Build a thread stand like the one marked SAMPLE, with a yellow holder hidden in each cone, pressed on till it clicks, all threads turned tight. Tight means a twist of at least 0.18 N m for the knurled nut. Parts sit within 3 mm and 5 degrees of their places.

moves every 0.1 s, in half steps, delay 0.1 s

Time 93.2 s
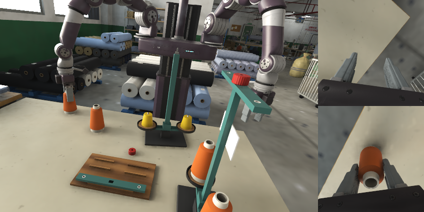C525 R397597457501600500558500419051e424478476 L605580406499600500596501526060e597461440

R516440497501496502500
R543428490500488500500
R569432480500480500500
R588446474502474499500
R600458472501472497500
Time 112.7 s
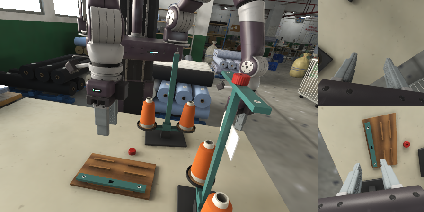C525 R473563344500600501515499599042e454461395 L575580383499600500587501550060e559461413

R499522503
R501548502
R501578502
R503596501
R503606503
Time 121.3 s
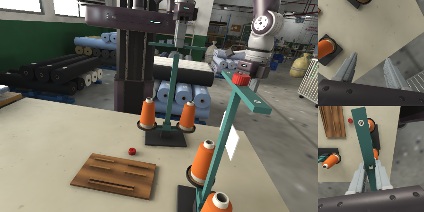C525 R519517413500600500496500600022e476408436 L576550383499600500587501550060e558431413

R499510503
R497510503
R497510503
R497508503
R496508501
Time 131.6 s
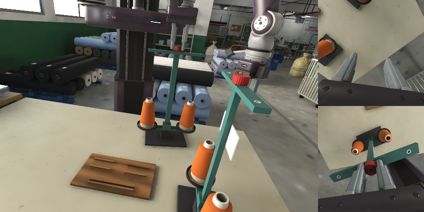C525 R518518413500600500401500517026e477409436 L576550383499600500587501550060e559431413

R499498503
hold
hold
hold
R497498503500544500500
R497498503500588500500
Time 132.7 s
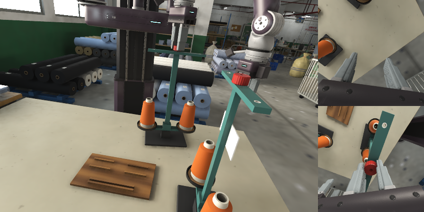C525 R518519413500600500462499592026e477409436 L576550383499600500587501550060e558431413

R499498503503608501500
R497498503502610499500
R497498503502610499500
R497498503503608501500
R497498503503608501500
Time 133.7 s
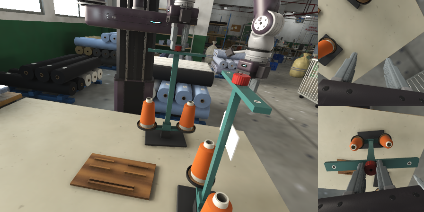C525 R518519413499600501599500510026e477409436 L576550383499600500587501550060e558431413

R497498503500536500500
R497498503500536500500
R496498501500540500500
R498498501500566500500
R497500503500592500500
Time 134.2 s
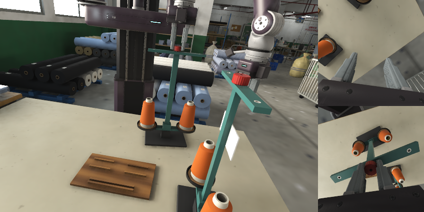C525 R518519413500600501596501473026e477409436 L576550383499600500587501550060e558431413

R497500503500606500500
R497500503500608500500
R497500503501608502500
R497500503501610502500
R497500503501608502500
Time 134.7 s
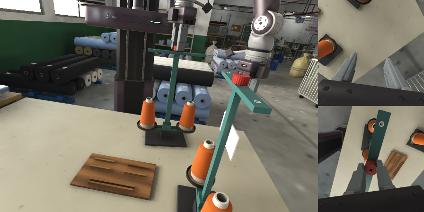C525 R518519413500600501532501405026e477409436 L576550383499600500587501550060e559431413

R497500503501602502500
R497500503500564500500
R497500503500524500500
hold
hold
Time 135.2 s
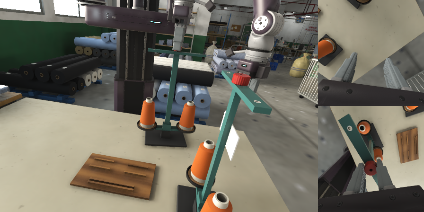C525 R518519413500600500474500403026e477409436 L576550383499600500587501550060e559431413

R498500501500454500512
R498500501500408500500
R499498503500388500500
R497496503500388500500
R496498501500388500500
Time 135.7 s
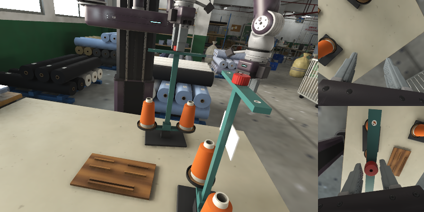C525 R518519413499600500536501407038e477410436 L576550383499600500587501550060e558431413

R496498501500386500500
R499498503500386500500
R499498503502388499500
R498498501502390499500
R496498501500388500500
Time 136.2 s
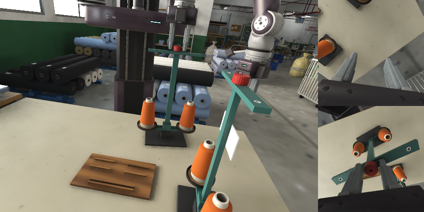C525 R518519413499600501599501483038e477410436 L576550383499600500587501550060e558431413

R497498503499388498500
R497500503499388498500
R496498501500388500500
R498498501498386501500
R499498503500388500500
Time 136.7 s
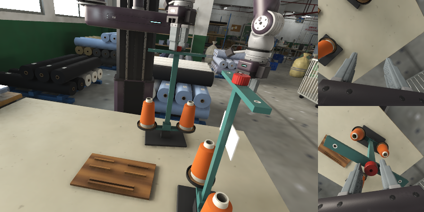C525 R518519413500600501565499576038e477409436 L576550383499600500587501550060e558431413

R499500503500388500500
R496498501500388500500
R497498503499386498500
R497498503499388498500
R497498503498388501500
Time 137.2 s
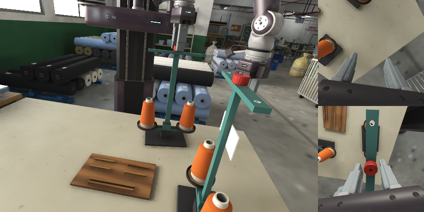C525 R518519413500600501467499594038e477409436 L576550383499600500587501550060e558431413

R498498501498388501500
R498498501500388500500
R498498501500388500500
R497498503499388498500
R497498503499388498500
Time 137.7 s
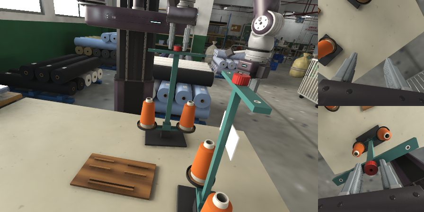C525 R518519413499600501402499520038e477410436 L576550383499600500587501550060e558431413

R497498503500388500500
R499498503500388500500
R498500501500402500462
R498500501500480500500
R496498501500564500500
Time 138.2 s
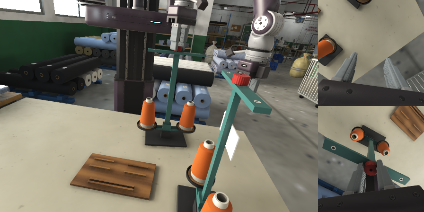C525 R518519413499600501425500434027e477410436 L576550383499600500587501550060e558431413

R497498503499606498500
R497498503500612500500
R499498503500612500500
R499498503500614500500
R497498503500614500500
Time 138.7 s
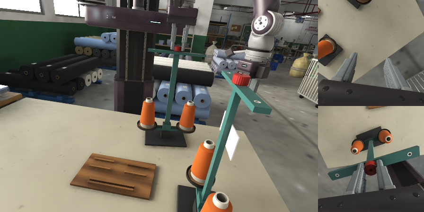C525 R518519413500600501403499523026e477410436 L576550383499600500587501550060e558431413

R496498501500612500500
R496498501500612500500
R499498503500612500500
R497500503500612500500
R497500503500612500500
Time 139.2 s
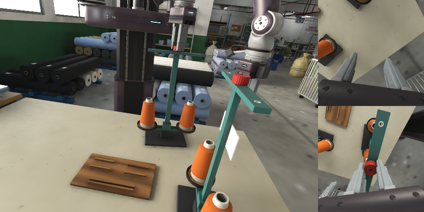C525 R518519413500600500470500595026e477409436 L576550383499600500587501550060e558431413

R497500503500614500500
R497500503500614500500
R496500501502612499500
R496500501502612499500
R499500503500614500500
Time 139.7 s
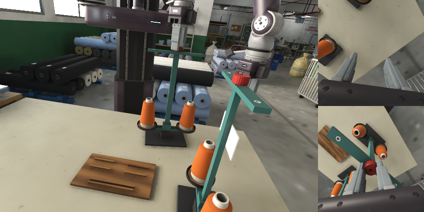C525 R518519413500600500567500575026e477409436 L576550383499600500587501550060e559431413

R499500503500612500500
R497500503502612499500
R497500503502612499500
R497500503500612500500
R499500503500612500500
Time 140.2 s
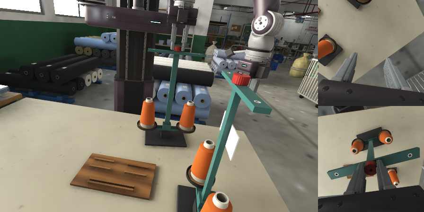C525 R518519413499600500598501481026e477410436 L576550383499600500587501550060e559431413

R499500503500612500500
R497500503500614500500
R496500501500612500500
R496500501500612500500
R499500503500612500500
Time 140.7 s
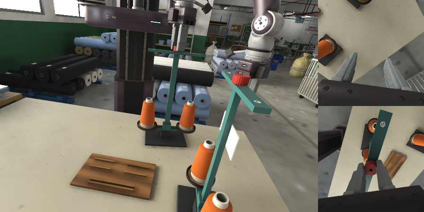C525 R518519413499600501534501406026e477410436 L576550383499600500587501550060e559431413

R497500503500606500500
R497500503500568500500
hold
hold
hold
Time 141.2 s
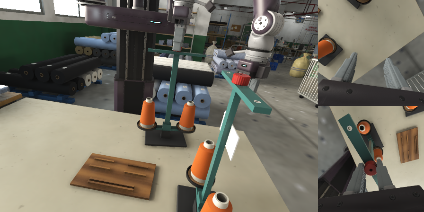C525 R518519413500600500474500404026e477410436 L576550383499600500587501550060e559431413

R499500503500454500512
R499500503500408500500
R498498501500388500500
R496498501500386500500
R496498501500386500500
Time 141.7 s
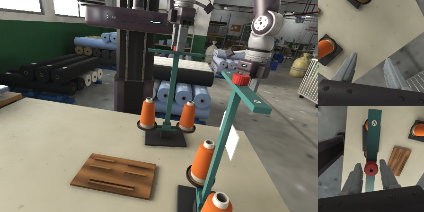C525 R518519413499600500536501407038e478410436 L576550383499600500587501550060e558431413

R497498503502388499500
R499498503502388499500
R499498503500388500500
R498498501499388498500
R496498501499388498500
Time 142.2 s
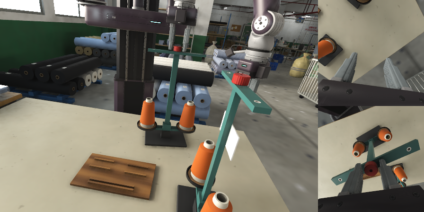C525 R518519413499600501599501483038e478410436 L576550383499600500587501550060e558431413

R496498501500388500500
R497498503500386500500
R499498503500386500500
R499500503500388500500
R499500503500388500500
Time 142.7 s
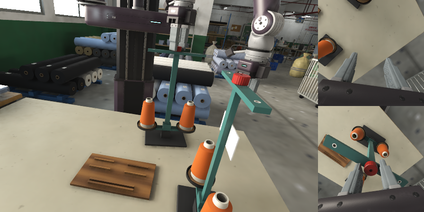C525 R518519413500600501565500576038e477410436 L576550383499600500587501550060e558431413

R496498501500388500500
R496498501499388498500
R497498503499388498500
R497498503498388501500
R497498503498388501500
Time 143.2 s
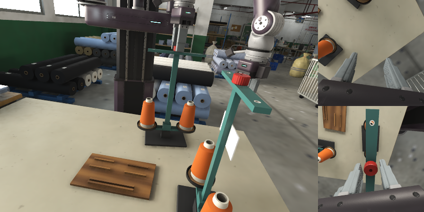C525 R518519413500600501468499595038e477410436 L576550383499600500587501550060e558431413

R498498501500388500500
R498498501500388500500
R498498501499388498500
R497498503499388498500
R497498503500388500500
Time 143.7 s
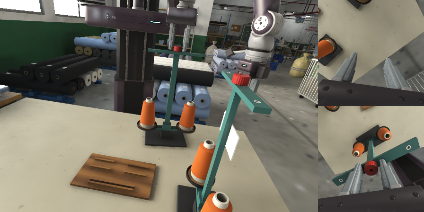C525 R518519413500600501402500520038e477410436 L576550383499600500587501550060e558431413

R497498503500388500500
R499500503500388500500
R498500501499402498462
R498498501499480498500
R496498501500562500500
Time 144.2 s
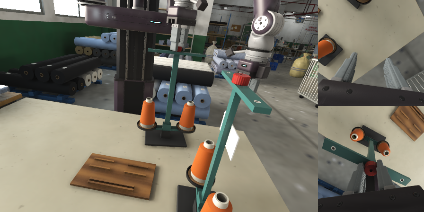C525 R518519413500600501425500434026e478410436 L576550383499600500587501550060e558431413

R497498503500604500500
R497498503500612500500
R497498503500614500500
R499498503500614500500
R499498503500614500500
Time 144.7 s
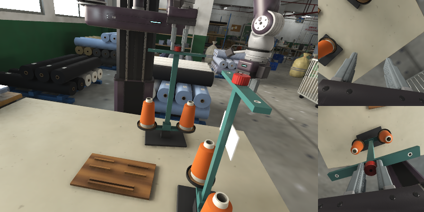C525 R518519413500600501403500523026e477410436 L576550383499600500587501550060e558431413

R497498503500612500500
R496498501500612500500
R496498501502612499500
R497498503502612499500
R497498503500614500500
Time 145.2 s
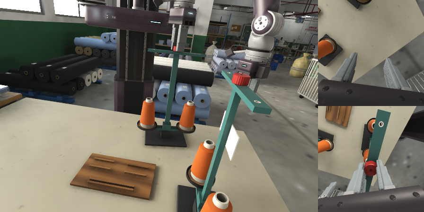C525 R518519413500600500470500595026e477410436 L576550383499600500587501550060e558431413

R499498503503614501500
R499498503502612499500
R497498503502612499500
R497498503502614499500
R497498503502614499500
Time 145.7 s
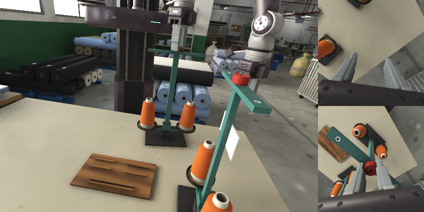C525 R518519413500600500567500575026e478410436 L576550383499600500587501550060e558431413

R497498503502612499500
R499498503502612499500
R499498503502612499500
R497498503500614500500
R497498503500614500500
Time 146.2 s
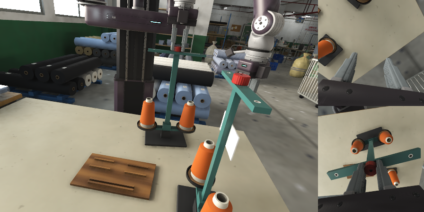C525 R518519413499600500598501481026e478410436 L576550383499600500587501550060e558431413

R497498503500612500500
R497498503500612500500
R497498503500612500500
R499498503500612500500
R499498503500612500500
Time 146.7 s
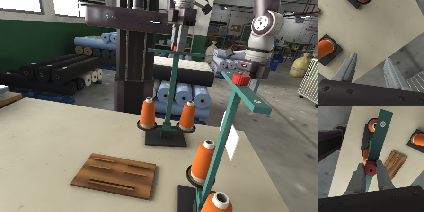C525 R518519413499600501534501406026e478410436 L576550383499600500587501550060e558431413

R497498503500606500500
R497498503500568500500
hold
hold
R499498503500500500500
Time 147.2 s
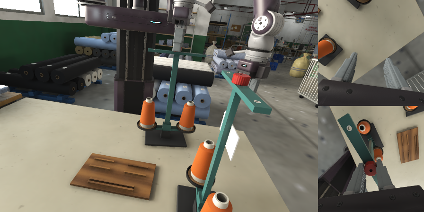C525 R518519413499600501474500403026e478410436 L576550383499600500587501550060e558431413

hold
R496498501
R496498501500492500512
R497498503500454500500
R499498503499412498500
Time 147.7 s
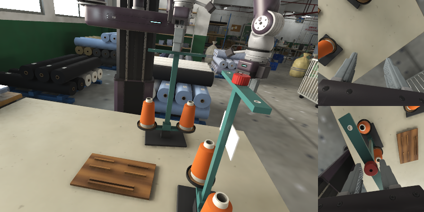C525 R518519413499600501480500402038e478410436 L576550383499600500587501550060e558431413

R499498503499392498500
R496498501500388500500
R496498501500388500500
R496498501500388500500
R497498503500388500500
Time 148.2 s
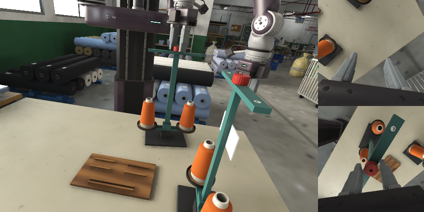C525 R518519413500600500571500429038e478410436 L576550383499600500587501550060e558431413

R499498503500388500500
R499500503500386500500
R497500503500388500500
R496498501500388500500
R498498501500388500500
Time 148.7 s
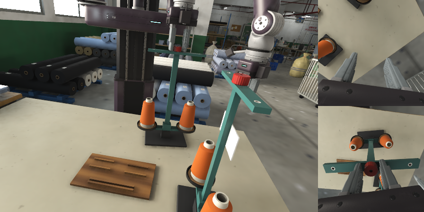C525 R518520413500600500597500525038e478410436 L576550383499600500587501550060e558431413

R498498501500388500500
R497498503500388500500
R497498503500388500500
R497498503500388500500
R499498503500386500500
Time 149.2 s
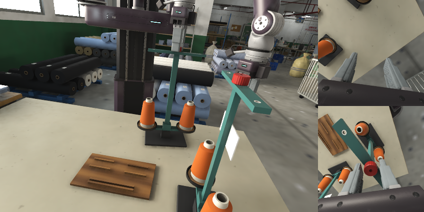C525 R518519413499600501528499596038e478410436 L576550383499600500587501550060e558431413

R498498501500388500500
R496498501499388498500
R496498501499388498500
R497498503500386500500
R499498503500386500500
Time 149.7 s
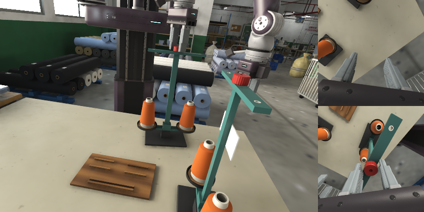C525 R518519413500600501432499573038e477410435 L576550383499600500587501550060e558431413

R499500503499388498500
R498500501499388498500
R496498501500388500500
R496498501500388500500
R499498503499388498500
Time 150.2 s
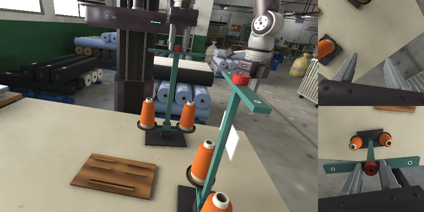C525 R518519413499600501402499479038e478410435 L576550383499600500587501550060e558431413

R499498503499402498462
R497498503499480498500
R497498503500562500500
R496498501500604500500
R496498501500614500500
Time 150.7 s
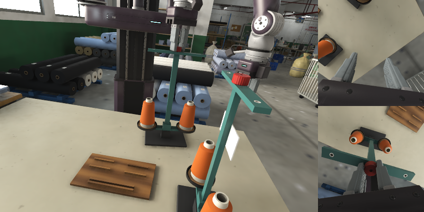C525 R518519413500600501408500461026e478410435 L576550383499600500587501550060e558431413

R497498503500614500500
R499498503501612502500
R499498503501612502500
R497498503501612502500
R497498503501612502500
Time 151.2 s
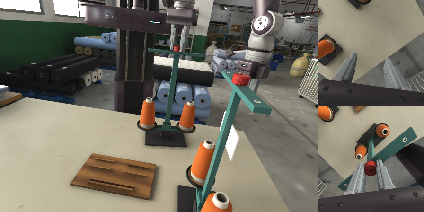C525 R519520413500600501420500560026e478410436 L576550383499600500587501550060e558431413

R497498503501608502500
R497498503501582502500
R495498504503554501500
R495498504502540499500
R497498503503538501500
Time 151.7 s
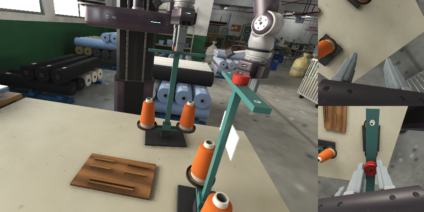C525 R518520413500600500482500598026e478410436 L576550383499600500587501550060e558431413

R497498503503538501500
R497498503503542501500
R497498503502568499500
R497498503502596499500
R497498503502610499500
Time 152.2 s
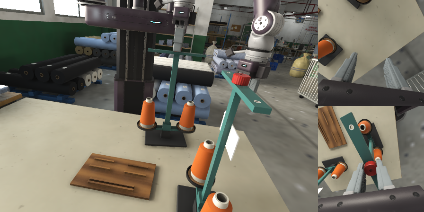C525 R518520413500600500531500595026e477410436 L576550383499600500587501550060e558431413

R497500503502612499500
R499500503502612499500
R499500503502612499500
R497500503502612499500
R497500503502612499500
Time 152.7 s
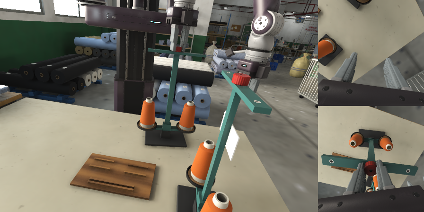C525 R518520413499600500597501522026e478410436 L576550383499600500587501550060e558431413

R497500503502612499500
R499500503501612497500
R499500503499612498500
R499500503499612498500
R499500503499612498500
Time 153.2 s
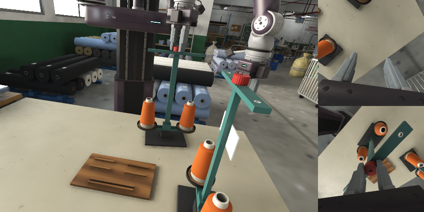C525 R518520413499600501569501428026e478410436 L576550383499600500587501550060e559431413

R499500503499612498500
R499500503500612500500
R498500501500606500500
R496500501499566498500
R497500503499526498500
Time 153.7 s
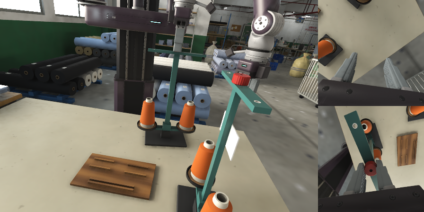C525 R518520413499600501479501402026e478410435 L576550383499600500587501550060e559431413

hold
hold
R498500501500452500512
R498500501500406500500
R499500503499388498500
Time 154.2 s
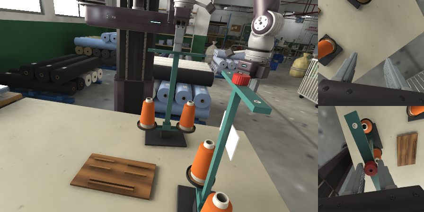C525 R518520413499600501496501400038e478410435 L576550383499600500587501550060e559431413

R497498503499388498500
R497496503499388498500
R496498501500386500500
R498498501500386500500
R498498501500388500500
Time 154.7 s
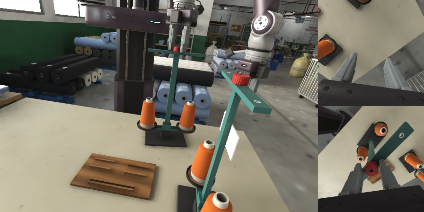C525 R518520413499600501584501446038e478410435 L576550383499600500587501550060e558431413

R499498503500388500500
R497498503500388500500
R497498503500388500500
R496498501500388500500
R496498501500388500500
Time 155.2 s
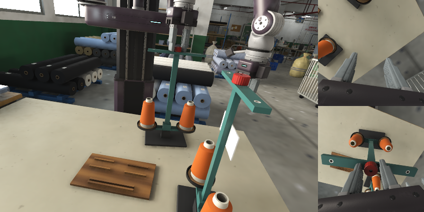C525 R518520413499600501590500544038e478410436 L576550383499600500587501550060e558431413

R499498503500388500500
R499500503500388500500
R499500503500388500500
R496498501500388500500
R496498501499388498500
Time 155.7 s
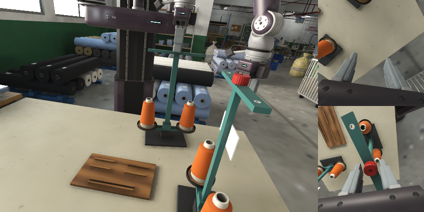C525 R518520413499600501508499600038e478410435 L576550383499600500587501550060e558431413

R497498503499388498500
R497498503500388500500
R499498503500386500500
R498498501500388500500
R496498501500388500500
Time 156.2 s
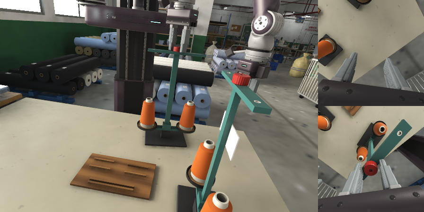C525 R518520413500600501418499558038e478410435 L576550383499600500587501550060e558431413

R496498501499388498500
R499498503499388498500
R497498503499402498462
R497498503500478500500
R496500501500560500500
